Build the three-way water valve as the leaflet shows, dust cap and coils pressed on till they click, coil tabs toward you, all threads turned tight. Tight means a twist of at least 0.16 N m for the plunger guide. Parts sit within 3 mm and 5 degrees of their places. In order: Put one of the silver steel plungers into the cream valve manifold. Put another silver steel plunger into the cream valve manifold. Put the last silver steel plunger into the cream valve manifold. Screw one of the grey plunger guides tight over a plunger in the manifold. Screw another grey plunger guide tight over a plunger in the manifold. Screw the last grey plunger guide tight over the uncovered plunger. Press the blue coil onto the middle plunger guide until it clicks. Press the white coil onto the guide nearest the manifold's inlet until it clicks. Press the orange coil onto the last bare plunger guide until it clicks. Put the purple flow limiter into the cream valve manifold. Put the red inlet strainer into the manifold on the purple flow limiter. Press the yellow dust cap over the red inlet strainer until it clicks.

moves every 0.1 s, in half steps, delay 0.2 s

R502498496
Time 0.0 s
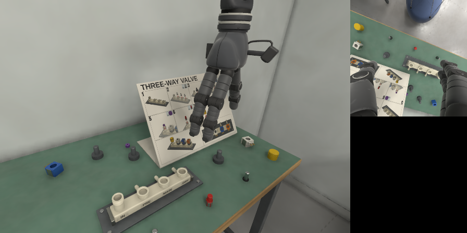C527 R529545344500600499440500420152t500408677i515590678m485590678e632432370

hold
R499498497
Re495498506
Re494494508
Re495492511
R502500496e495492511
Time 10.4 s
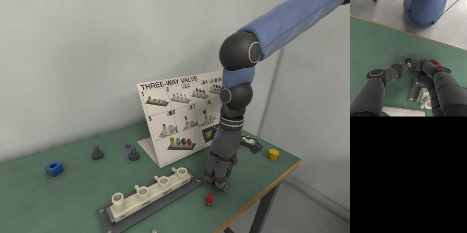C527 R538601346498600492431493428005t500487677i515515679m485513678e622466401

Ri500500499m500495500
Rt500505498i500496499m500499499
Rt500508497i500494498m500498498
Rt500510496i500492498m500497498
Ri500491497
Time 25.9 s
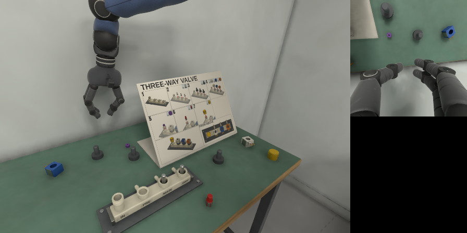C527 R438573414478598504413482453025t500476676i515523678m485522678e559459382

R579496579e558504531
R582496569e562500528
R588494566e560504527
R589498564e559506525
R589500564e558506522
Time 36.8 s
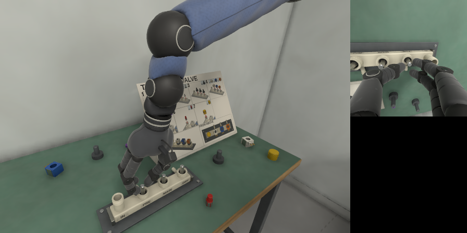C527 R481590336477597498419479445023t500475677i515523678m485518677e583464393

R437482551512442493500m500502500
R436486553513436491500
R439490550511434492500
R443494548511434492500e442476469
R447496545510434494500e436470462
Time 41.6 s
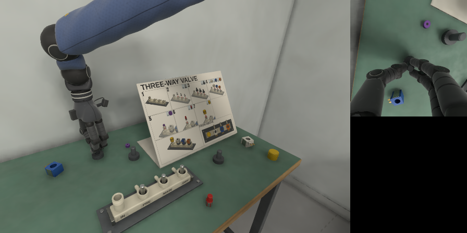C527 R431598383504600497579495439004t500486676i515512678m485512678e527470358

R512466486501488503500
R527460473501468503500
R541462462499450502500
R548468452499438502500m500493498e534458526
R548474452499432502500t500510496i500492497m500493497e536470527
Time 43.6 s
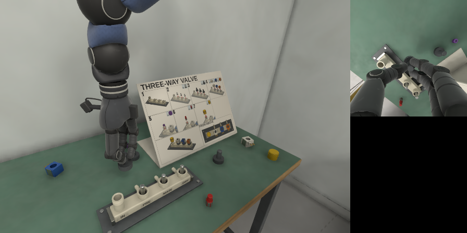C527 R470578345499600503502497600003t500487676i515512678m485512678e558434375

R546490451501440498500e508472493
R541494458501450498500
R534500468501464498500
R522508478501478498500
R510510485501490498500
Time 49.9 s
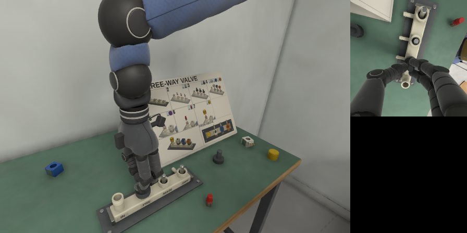C527 R481588335500600500555500417001t500487676i515511677m485511677e567464387

R504498496500596500500
R505498494500596500500e505526503
R504498493500594500500e508520506
R504498493500596500500
R504498491500594500500
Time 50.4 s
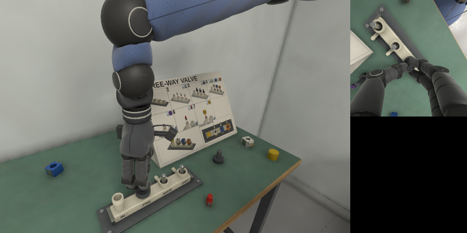C527 R482588335500600500467500405001t500487676i515510677m485511677e569470388

R504498491500594500500
R503498490500594500500
R503498490500594500500e503518504
R503498490500590500500
R501498489500588500500e498496499
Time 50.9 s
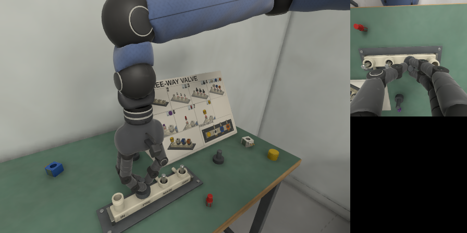C527 R483588334500600500403500476001t500487676i515510677m485511678e570476389

R498498490500588500500e496484500
R498498490500594500500e497498501
R500498491500574500500e501512503
R499498493500536500500
hold
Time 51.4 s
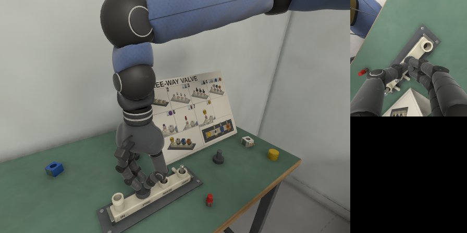C527 R483588333500600500413500549001t500487676i515510677m485512678e569475388

hold
R499498497500500500500
hold
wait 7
R500498496500498500500t500510495i500493497m500492496e501494503
Rt500502498i500500499m500499499e498484499
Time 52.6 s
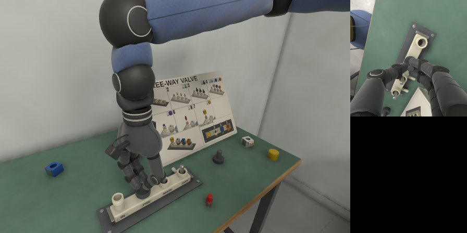C527 R483588333500600500418500557001t500488676i515510677m485512678e569476388

R500498496500496500500t500494500i500507500m500505500
R500498496500492500500t500492501i500508501m500507501
R499496497500470500500t500492501i500508501m500507501
R496496498500444500500t500496501i500507501m500507501
R498498499500422500500t500499500i500503500m500505500e500480500
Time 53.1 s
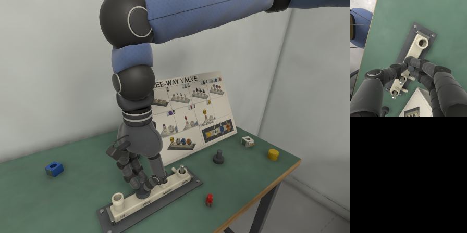C527 R483588333500600500414500551012t500481676i515517678m485516678e569473388

R500498500500410500500i500499500m500501500
R500496500500404500500i500498500m500499500
R500498500500404500500m500498500e497480496
R499496502500404500500
R500496500500406500500
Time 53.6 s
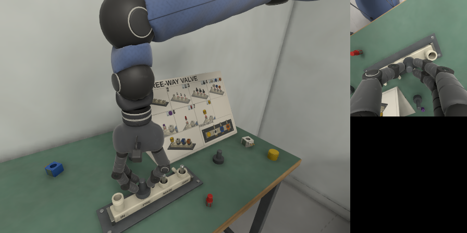C527 R483588333500600500406500466018t500479677i515519678m485520678e568467387

R498496499500404500500e494476495
R498498499500404500500
R496498498500404500500
R499498497501404498500e492478494
R499496497501406498500
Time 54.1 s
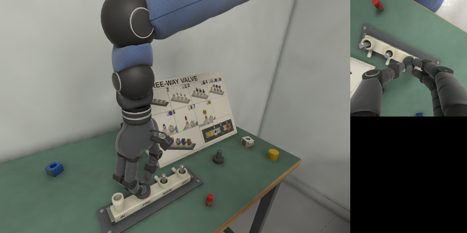C527 R482588334500600500470500405018t500479677i515519678m485519678e566461386

R497498496500404500500e493472492
R497498496500402500500
R497496496500404500500
R500496496500404500500e490472488
R497496496500404500500
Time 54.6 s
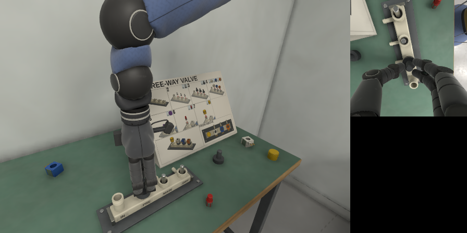C527 R482588334500600500550500413018t500479677i515519678m485519678e563453383

R498496495500404500500
R500498496500404500500e490474488
R502498496500404500500
R500496496500404500500
R501496494500404500500e489474486
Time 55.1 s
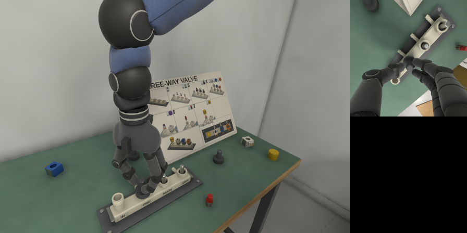C527 R481588333500600500599500487018t500479677i515519678m485519678e560444379

R503498495500406500500
R500496496500404500500e488472483
R500498496500406500500
R502496496500404500500e486470479
R502498496500402500500
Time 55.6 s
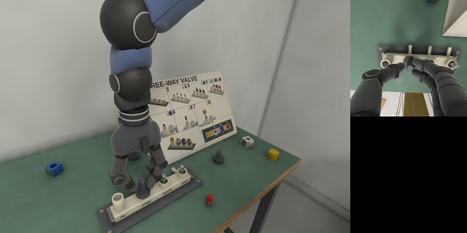C527 R481588333500600500564500577018t500479677i515519678m485519678e557435374

R502496496500400500500
R504498497500406500500e497496496
R502498496500414500500e507520512
R503498499500432500500e507520512
R503498499500456500500
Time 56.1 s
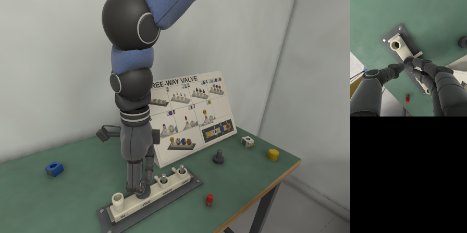C527 R482588332500600500487500599018t500479677i515519678m485519678e555431372

R501496498501476498500
R500496496501490498500
hold
hold
hold
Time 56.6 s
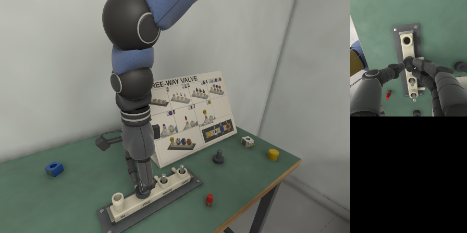C527 R482588332500600500458500591018t500479677i515519678m485519678e555431371

hold
Rt500504500i500496500m500496500
Rt500505500i500495500m500495500
Rt500505500i500495500m500495500
R500498496500502500500t500505500i500495500m500495500
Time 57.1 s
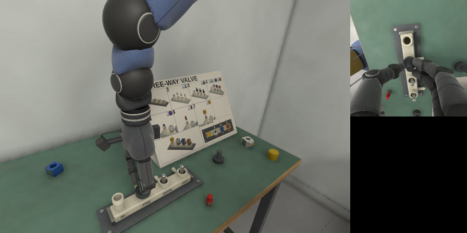C527 R482588332500600500458500591012t500482677i515516678m485517678e555431372

Rt500505500i500495500m500499500
R502498496t500499500i500495500
Rt500503499i500498499m500496499
Rt500507496i500495497m500492497
R500498496500502500500t500512495i500492496m500489496
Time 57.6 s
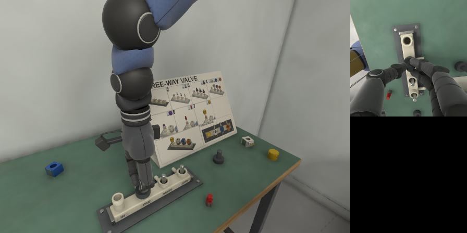C527 R482588332500600500459500591007t500485677i515512679m485516679e555431372

R500498496500504500500t500510496i500493497m500491497
R500496496500510500500
R500496496500520500500
R497498496500548500500
R497498496502578501500
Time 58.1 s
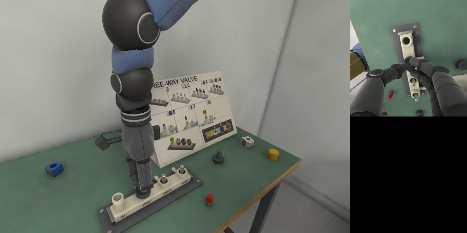C527 R482588332500600500471500596003t500487676i515511678m485514678e555432372

R496496498502594501500t500509496
R495498497500596500500t500511495i500492497m500490496e511534519
R496498498499598502500t500512494i500491496m500489495
R496496498502596501500t500512495
R498496499500598500500e510536516
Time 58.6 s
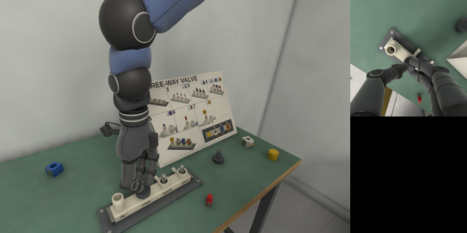C527 R481588332500600500556500583002t500487676i515511677m485513678e558440377

R498496499500598500500m500490496
R498496499502598501500
R500496500502598501500e511532514
R500496500500598500500
R500496500500598500500
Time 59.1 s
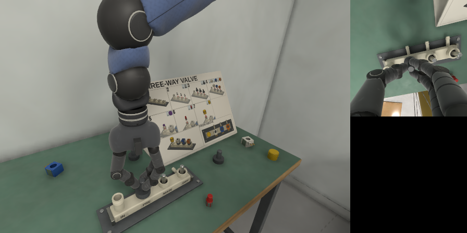C527 R481588333500600500599500513002t500488676i515511677m485512678e562449381

R502496501500596500500e512532512
R503496499500596500500
R503496499500598500500e509528509
R504496497500598500500
R504496497500598500500
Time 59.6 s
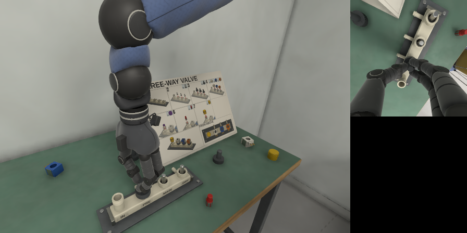C527 R481588334500600500570500428002t500487676i515511677m485512678e565457385

R504496497500598500500e511532510
R504496496500598500500
R503498495500596500500e508524506
R503496495500596500500
R503496495501594498500
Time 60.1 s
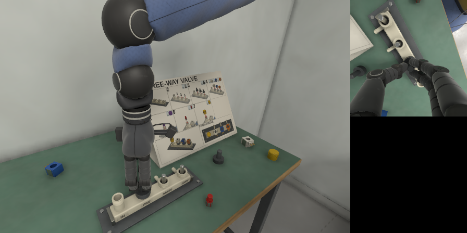C527 R482589335500600500485500401001t500487676i515510677m485512678e568465387

R504496493500594500500
R504496493500594500500e505522503
R502496492500594500500e502516501
R502496492500592500500
R500496491500592500500
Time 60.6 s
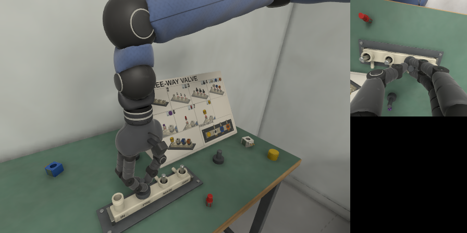C527 R483589334500600500413500451001t500487676i515510677m485512678e569471388

R499496493500594500500
R499496493502594501500e501522503
R499496493502594501500
R499496493500586500500
R498496495500550500500
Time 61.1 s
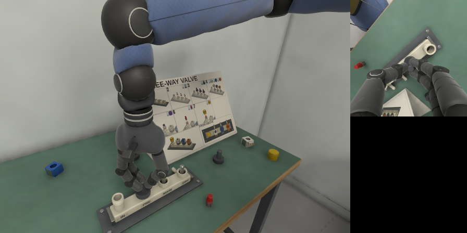C527 R483589333500600500410500544001t500487676i515510677m485512678e570477389

R500496496500518500500
Rt500510496i500493498m500492497e502498501
Rt500508496i500495498m500493497
hold
Rt500508497m500493498
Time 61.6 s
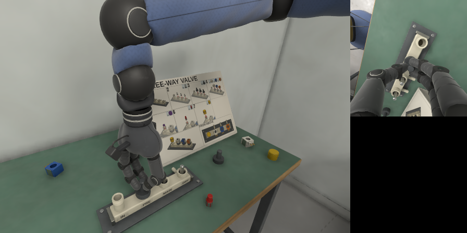C527 R483589333500600500418500557002t500487676i515511677m485513678e570479389

R499496497500498500500t500504498i500498499m500497498e497490501
Rt500497500i500504500m500503500e497482501
R499496497500498500500t500493500i500508500m500506500
R498496499500490500500t500492501i500508501m500506501
R498498499500468500500i500508501m500506501
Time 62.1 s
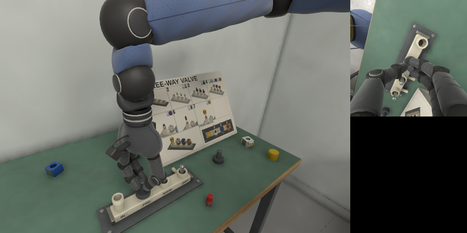C527 R483589333500600500417500556008t500484676i515514677m485515678e569476388

R498498499500442500500t500498500i500503500m500503500e498486499
R500498500500422500500m500501500
R500496500500410500500i500499500m500499500
R500496500500406500500m500499500e500480500
R500498500500406500500
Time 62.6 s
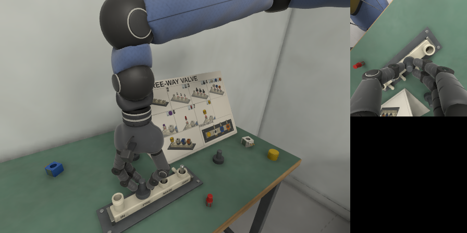C527 R483589333500600500400500492018t500479676i515520678m485520678e569472388

R498498499500404500500e494478495
R500498500500404500500
R498494499500404500500
R498496499500406500500e492474494
R496498498500404500500
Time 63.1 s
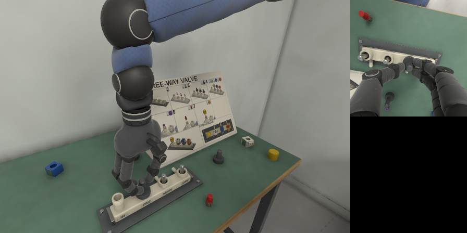C527 R482589334500600500446500416018t500479676i515519678m485519678e568466387

R497498496500402500500
R499498497500404500500e496482496
R498496499500406500500
R499496497500404500500e491472491
R498498495500404500500
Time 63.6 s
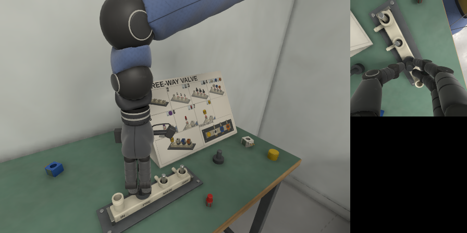C527 R482588334500600500525500403018t500479676i515519678m485519678e565458385

R497496496500406500500
R498498495500404500500e493474492
R500496496500404500500
R500496496500404500500
R500498496500404500500e490474488
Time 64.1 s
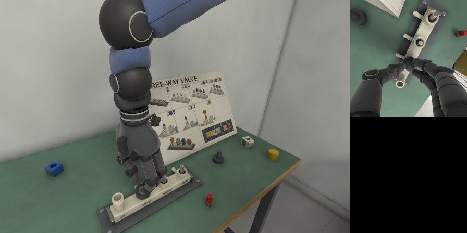C527 R481589334500600500595500469018t500479676i515519678m485519678e562450382

R500496496500404500500
R499496493500404500500
R500498496500404500500e489472486
R502496496500404500500
R503496495500402500500
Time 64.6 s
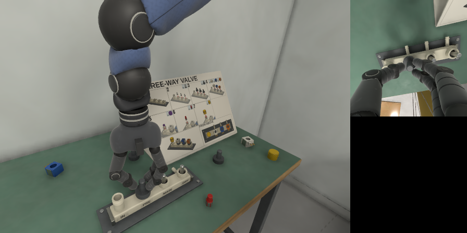C527 R481589333500600500582500557018t500479676i515519678m485519678e559442378

R503498495500402500500e488470483
R502498496500400500500
R501496498500400500500
R502498496500406500500e503504504
R503496499500416500500e514526518
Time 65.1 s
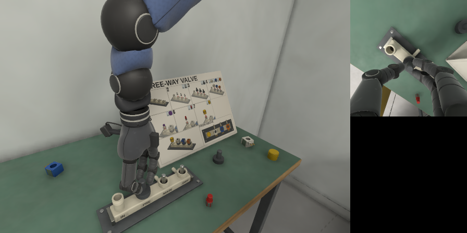C527 R482589333500600500511500599018t500479676i515519678m485519678e555433373

R504498500500438500500
R501498498500460500500
R498498495501480498500
hold
R499496497500498500500
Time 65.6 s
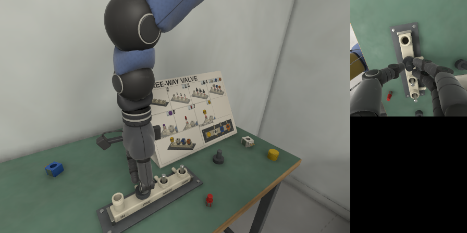C527 R482589333500600500460500592018t500479676i515519678m485519678e556434374

hold
hold
R502498496t500501500i500498500m500498500
Rt500504500i500495500m500494500
R502498496500502500500
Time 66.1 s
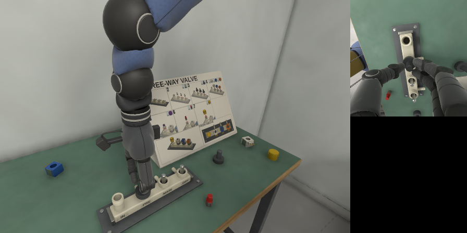C527 R482589333500600500459500591016t500480676i515518678m485518678e557434374

R502498496t500504500i500495500m500494500
R501498494t500504500i500495500m500494499
Rt500504500i500495500m500499499
Rt500501499i500498499m500497498
R500498496500502500500t500505497i500495497m500492497
